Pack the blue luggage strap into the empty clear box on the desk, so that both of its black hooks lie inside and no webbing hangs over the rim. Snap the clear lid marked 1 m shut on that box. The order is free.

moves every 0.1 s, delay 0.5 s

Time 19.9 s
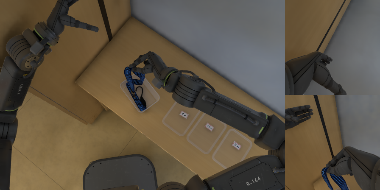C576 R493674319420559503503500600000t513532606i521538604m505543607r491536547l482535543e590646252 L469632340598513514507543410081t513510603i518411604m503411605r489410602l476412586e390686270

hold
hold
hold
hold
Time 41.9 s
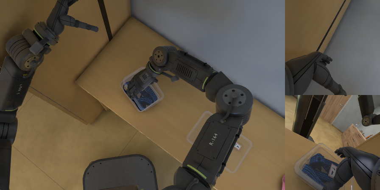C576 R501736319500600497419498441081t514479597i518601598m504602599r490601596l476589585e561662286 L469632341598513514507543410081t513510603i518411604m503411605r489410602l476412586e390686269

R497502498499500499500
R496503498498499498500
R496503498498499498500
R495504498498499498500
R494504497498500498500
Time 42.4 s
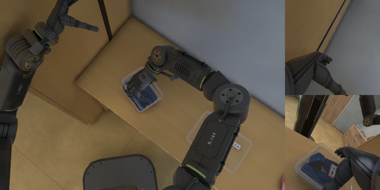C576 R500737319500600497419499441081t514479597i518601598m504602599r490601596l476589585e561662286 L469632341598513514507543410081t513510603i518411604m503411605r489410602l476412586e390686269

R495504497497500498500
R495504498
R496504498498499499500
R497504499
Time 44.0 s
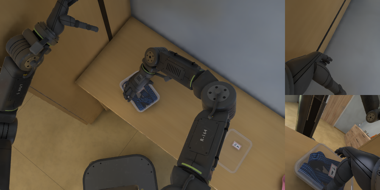C576 R497744318505600491420498439081t514479597i518601598m504602599r490601596l476589585e554667289 L469632341598513514507543410081t513510603i518411604m503411605r489410602l476412586e390686269

hold
hold
hold
R500500498t496505502i500484506r501494503
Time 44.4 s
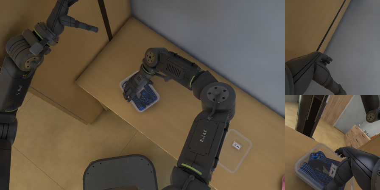C576 R497744318505600491420498439081t514479597i518601598m504602599r490601595l476589585e554667289 L469632340598513514507543410081t513510603i518411604m503411605r489410602l476412586e390686269

R500502498t496510504i500481507m500495501r501493503
R500503498t496511504i500481507r501492503
R500505499
R500507499
R500509499
R500511499
R500512499t500517506i499485506m499491503r499498501
R501514498
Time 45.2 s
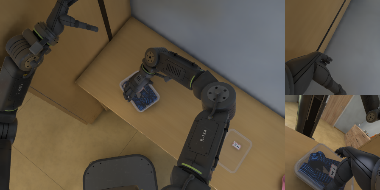C576 R497744318505600491420498440081t513478597i518601598m504601599r490601596l476589585e554667289 L468632340598512514507543410081t513510603i518411604m503411605r489410602l476412586e390685269

R501515498
R500515498
R500500499
hold
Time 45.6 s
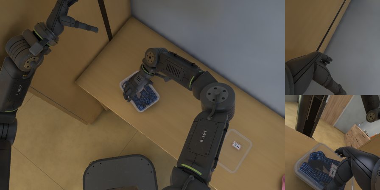C576 R497745318504600492420498440081t513478597i519601598m504602598r491601595l476589585e553668289 L468632340598512514507544410081t513510603i518411604m503411605r489410602l476412586e390685269

hold
hold
hold
hold
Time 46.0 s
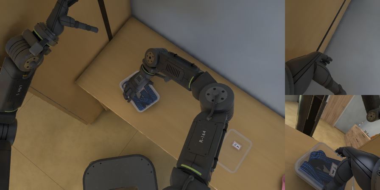C576 R497746318504600492421499439081t515478597i519603597m504602598r490602595l476589585e553668289 L468632340598512514507544410081t513510603i518411604m503411605r489410602l476412586e390685269

R500501498 L500500499
Rt499512505i500489505m500494502r500498501
R500500498t500504502i500496502m500498501r500499500
Rt500499500i500501500m500501500r500501500l500501500
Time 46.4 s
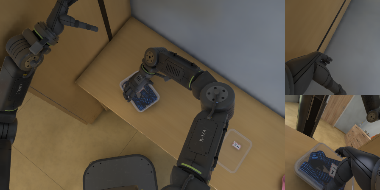C576 R497745318505600491421499439081t514479597i518602597m503601599r490602595l476589585e554668289 L468632340598512514507543410081t513510603i518411604m503411605r489410602l476412586e390686269

Rt499499499i500501499m500501499r500501499l500502499
Rt498498498i500501499m500501498r500502498l500502498
Rt500497497i500501498m500502497r500502498l500503498
Rt500494495i500506495m500505495r500506495l501504497
Rt500494494i500505495m500506495l498512489
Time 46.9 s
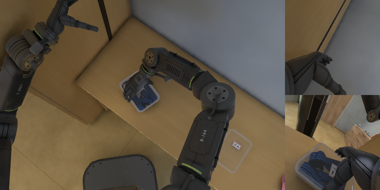C576 R497745318505599491421499439081t514478597i518603597m503603599r489603595l476589585e554668288 L469632341598513514507543410081t513510603i518411604m503411605r489410602l476412586e390686269

Rt499496497i500503497m500503498r500503498
Rt499499499m500501499
Ri500499500l499505495
R499494499
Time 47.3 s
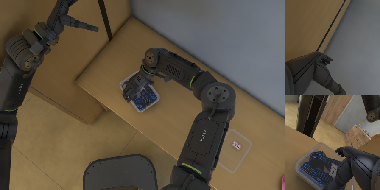C576 R497745318505600491420499439081t514474594i518606594m503605595r489606592l477592583e554668288 L469632341598513514507543410081t513510603i518411604m503411605r489410602l476412586e390686269

R500486499500501500500
R503473499499503501500
R507464498497506503500r500500499l500501499
R513462498495511505500e521485491
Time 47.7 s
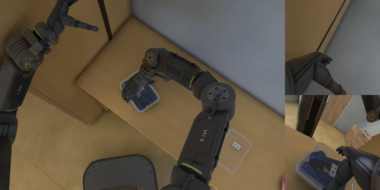C576 R497745318505600491420499439081t513471591i518608591m503609593r489609590l475601575e554668288 L469632341598513514507543410081t513510603i518411604m503411605r489410602l476412586e390686269

R517466499493515507500t500499499i500501499m500501499r500501499l500501498
R520472499491517508500
R521476499491518509500
R521477498491518509500l499502498
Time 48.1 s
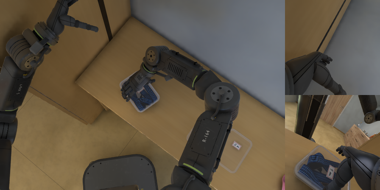C576 R498738318503599490419497442081t512471591i518608591m503609593r489609590l475603572e558665287 L468632341598512514507543410081t513510603i518411604m503411605r489410602l476412586e390686269

R520477498492518509500t500499499i500501500m500501499r500501499
R520477498492517508500
R520478498492517508500l500501498
R519479498492516508500
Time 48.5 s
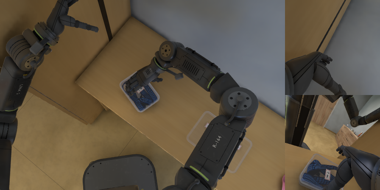C576 R504727318492598481410485459081t512470590i518609590m503609592r489610589l475603573e567661281 L469632341598513514507543410081t513510603i518411604m503411605r489410602l476412586e390686269

R517481498492515507500
R513485498494511505500
R509490499496508504500
R504495499
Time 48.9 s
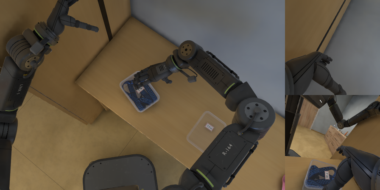C576 R511719317477594475406472482081t512469589i518610590m503610591r489610588l474605570e575660274 L469632340598513514507543410081t513510603i518411604m503411605r489410602l476412586e390686269

hold
hold
hold
hold
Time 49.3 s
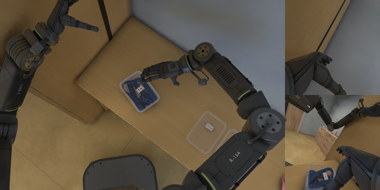C576 R516713317466590472407464498081t512469589i518610590m503610591r489611588l475603572e580659268 L469632340598513514507543410081t513510603i518411604m503411605r489410602l476412586e390686269

hold
hold
hold
hold
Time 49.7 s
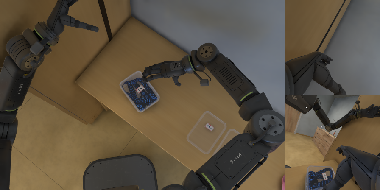C576 R517713317465589472407463500081t512469589i518610590m503610591r489611588l475603572e581659268 L469632341598513514507543410081t513510603i518411604m503411605r489410602l476412586e390686269

hold
hold
hold
hold
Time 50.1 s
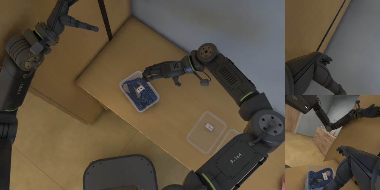C576 R517713317465589472407464500081t512469589i518610590m503610591r489611588l475603572e581659268 L469632341598513514507543410081t513510603i518411604m503411605r489410602l476412586e390686269

hold
hold
hold
hold
